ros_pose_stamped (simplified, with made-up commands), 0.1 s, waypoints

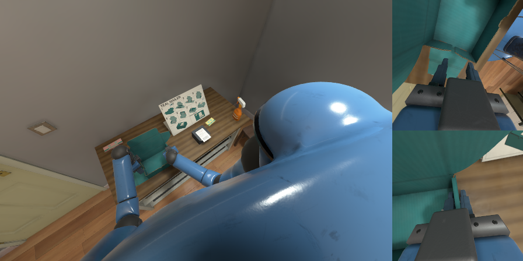R 530 -108 31, 65 -10 -76, -1 -99 12, 16. L 485 113 101, -5 -1 -100, -98 -19 6, 46. Base. Camera 84 -40 908, 45 -31 -84, -57 -82 0
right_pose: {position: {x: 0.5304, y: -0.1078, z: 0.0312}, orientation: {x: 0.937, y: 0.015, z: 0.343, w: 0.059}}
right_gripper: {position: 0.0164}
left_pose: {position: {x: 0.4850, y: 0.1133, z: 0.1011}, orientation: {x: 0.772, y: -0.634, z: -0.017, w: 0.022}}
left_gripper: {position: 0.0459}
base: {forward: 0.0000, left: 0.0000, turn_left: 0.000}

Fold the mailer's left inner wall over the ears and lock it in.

right_pose: {position: {x: 0.5322, y: -0.1097, z: 0.0225}, orientation: {x: 0.935, y: 0.017, z: 0.349, w: 0.067}}
right_gripper: {position: 0.0096}
left_pose: {position: {x: 0.4846, y: 0.1305, z: 0.0987}, orientation: {x: 0.820, y: -0.572, z: -0.015, w: 0.024}}
base: {forward: 0.0000, left: 0.0002, turn_left: 0.001}
